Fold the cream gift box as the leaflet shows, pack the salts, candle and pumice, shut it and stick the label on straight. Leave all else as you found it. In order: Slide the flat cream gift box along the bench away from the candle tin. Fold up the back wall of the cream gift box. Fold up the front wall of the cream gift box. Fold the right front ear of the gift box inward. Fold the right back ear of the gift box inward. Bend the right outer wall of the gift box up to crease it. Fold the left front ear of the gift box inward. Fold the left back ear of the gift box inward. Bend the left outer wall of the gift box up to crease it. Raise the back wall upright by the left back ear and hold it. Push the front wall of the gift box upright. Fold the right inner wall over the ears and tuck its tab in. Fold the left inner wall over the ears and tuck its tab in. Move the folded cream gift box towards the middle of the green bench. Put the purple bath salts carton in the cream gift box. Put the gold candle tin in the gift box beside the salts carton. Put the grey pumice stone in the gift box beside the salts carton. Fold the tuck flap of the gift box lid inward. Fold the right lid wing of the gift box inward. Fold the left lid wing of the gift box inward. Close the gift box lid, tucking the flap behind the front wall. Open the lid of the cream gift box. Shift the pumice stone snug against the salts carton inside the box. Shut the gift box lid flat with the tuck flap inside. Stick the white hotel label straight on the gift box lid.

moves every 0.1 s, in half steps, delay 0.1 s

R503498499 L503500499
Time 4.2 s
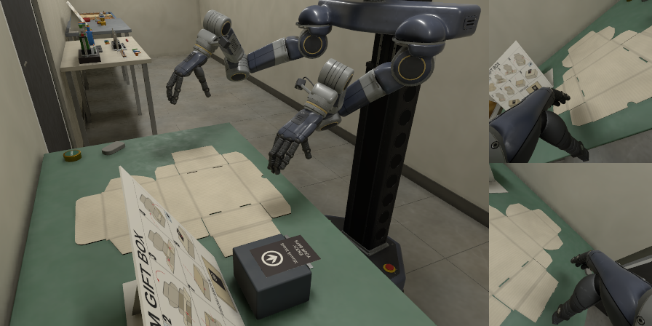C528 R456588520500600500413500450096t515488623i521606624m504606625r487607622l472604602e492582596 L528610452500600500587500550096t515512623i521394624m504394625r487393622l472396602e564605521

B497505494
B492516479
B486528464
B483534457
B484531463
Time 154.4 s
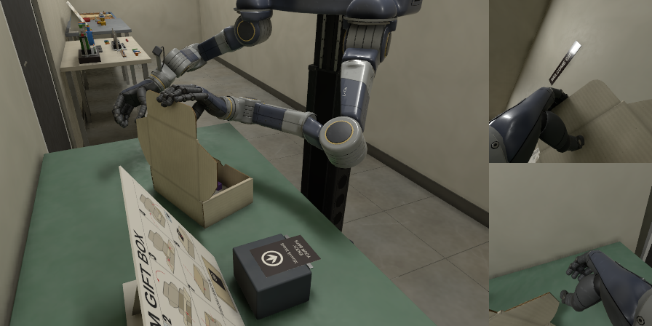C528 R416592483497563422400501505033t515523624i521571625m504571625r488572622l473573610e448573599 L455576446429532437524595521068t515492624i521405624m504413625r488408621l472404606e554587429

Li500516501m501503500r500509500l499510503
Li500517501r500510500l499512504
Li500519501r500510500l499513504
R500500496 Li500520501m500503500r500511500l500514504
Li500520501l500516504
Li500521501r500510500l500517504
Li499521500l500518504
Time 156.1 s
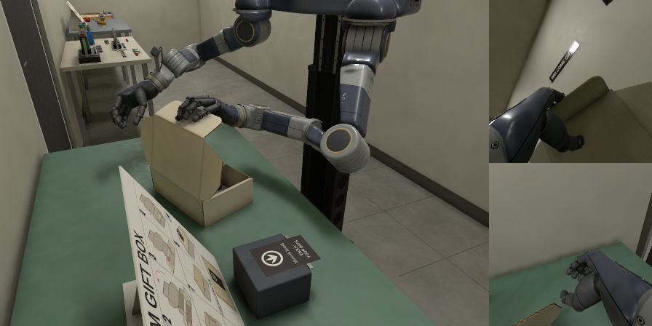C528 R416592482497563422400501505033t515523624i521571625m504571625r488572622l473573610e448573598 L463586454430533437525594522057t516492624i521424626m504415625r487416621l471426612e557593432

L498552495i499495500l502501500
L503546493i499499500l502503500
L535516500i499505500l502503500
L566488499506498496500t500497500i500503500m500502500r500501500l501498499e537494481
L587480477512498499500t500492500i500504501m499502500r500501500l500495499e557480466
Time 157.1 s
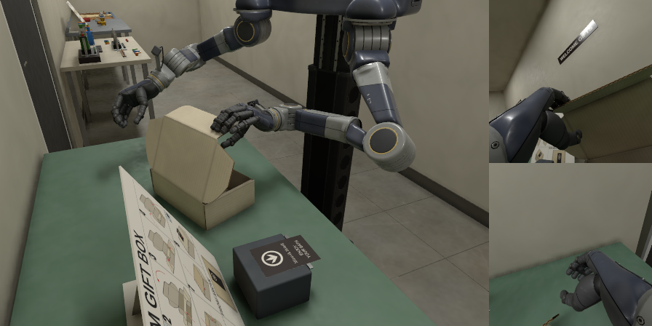C528 R416592483497563422400501505033t515523624i521571625m504571625r488572622l473573610e448573598 L486588439429550450520582554050t516480624i521416626m504412625r488413621l473414610e587586424

L525494406568492509500t500494499i499507499m500504499r500502500
L524494408570494510500i500505499m500505499e581472506
L523496409569494511500t499505501i500501500m500501500e571464503
L514504410568494511500t499504502i500504501m500508501r500509500l500508500e552462501
L496522411568494509500i500504500m500510501r500512500l500511500e527468494
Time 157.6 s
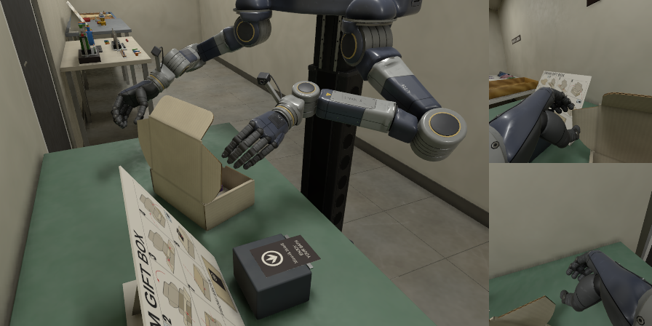C528 R416592482497563422400501505033t515523624i521571625m504571625r488572622l473573610e448573598 L492588416426565481510538592038t516474623i521423625m504419625r488415621l473413609e605581425

L486530424560494507500i500505500m500505500r500511500l500510499e503476488
L489518460535496505500i500502500l500503499e496486489
Lt500494499i500504500m500500499l500503500
L502500505500500500500t500499499i500501500m500501500
Lt500501500i500501500m500503501
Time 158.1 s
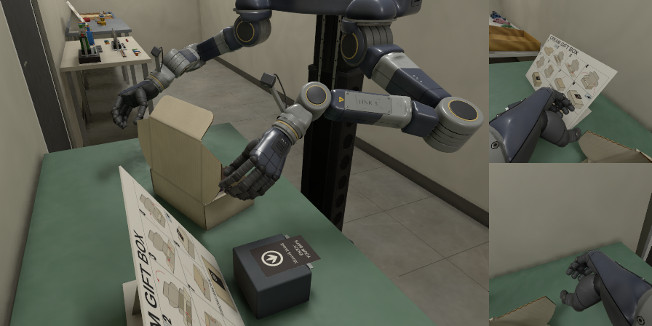C528 R416592482497563422400501505033t515523624i521571625m504571625r488572622l473573610e448573598 L490592401422563505505498600034t515476625i521428626m504426625r488428621l473424609e608575424

Lt500503500m500502500
L500502500m500502500
hold
R501500503
R503500503
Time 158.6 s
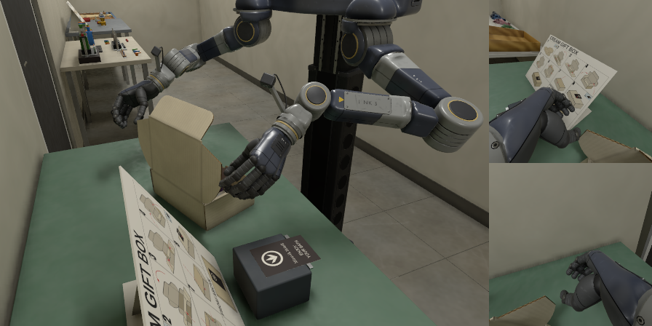C528 R416592482497563422400501505033t515523624i521571625m504571625r488572622l473573610e448573598 L490592402422563505505499600033t515477624i521429626m504429625r488429621l473426609e608575424

hold
hold
R515500485500498500500i500499500m500499500r500498500l500499500 L491498525500502500500t500499500i500502500m500502500r500501500l500501500
R530500467500494500500t500502500r500497500l500498500 L478498545t500496500m500501500r500505500l499505500
R535498461500494500500t501510498i500495499m500497499e483506464 L468500547500502500500t501488498i500507499m500503499e457512489
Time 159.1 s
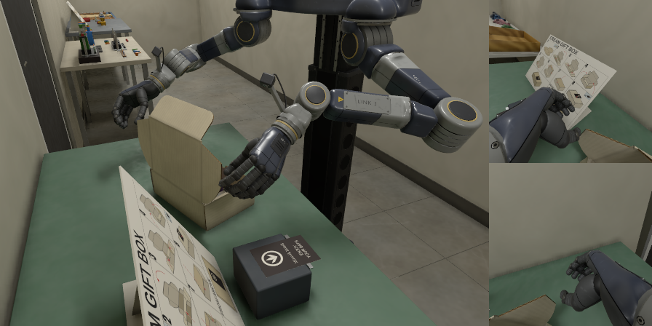C528 R418592480498563422400501503032t515523624i521570625m504571625r488571622l473573610e447575595 L488592405422563506506499600032t515477624i521430626m504430625r488429621l473427609e605577423

R535500461500494500500t500503500i500496500m500495500r500496500l500496500e482504461 L465500539t500496500i500506500m500505500r500504500l500505500e454508486
R536500459t500499501i500499500m500499500e482508457 L476498524t500497500i500505500r500504500l500505500
R532498462t500502500i500499500m500499500r500495500l500495500e484508453 L493498510500498500500i500504500m500504500r500504500l500506500
R521496477t501512497i500494499m500497499r500496500l500495500e491504472 L505500509500486500500t500498500i500505500m500505500r500501500l500506500
R510498493500502500500t501519495i499491498m500495499 L507502518500472500500t500497500i500505500m500505500r500499500l500506500
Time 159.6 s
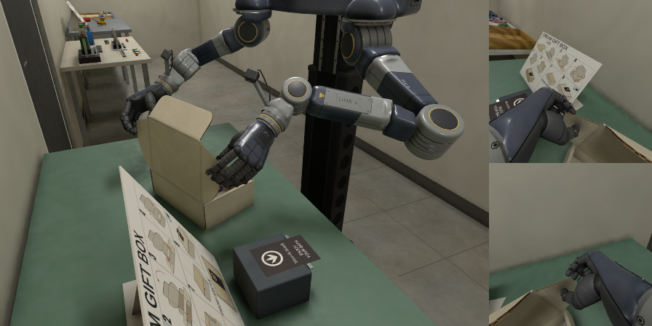C528 R427592470501563422400502500025t515527624i521567625m504568625r488566622l472568610e443576586 L482592412423563505506499600019t515470624i521437625m504435625r487435621l472435609e598578422

R510502502500514500500t501514496m500496499r500496498 L506502525500466500500t500497500i500505500m500505500l500506500
R517502506498528499500t501505499i500498500r500495498l500498500 L505500528500464500500t500497500i500505500m500500499l500506500
R524502506498536499500m500497499l500497500e498528440 L503500532500464500500t500499500i500505500m500500499l500506500e420520502
R529502504500536500500i501500500m500496499r501496499e495522428 L501502538500470500500t500502500i500505500r500501500e420514503
R535500500500534500500t501504499i500498499e497520420 L493500545499484502500t501493498i500504498m500505499l500500499e437510504
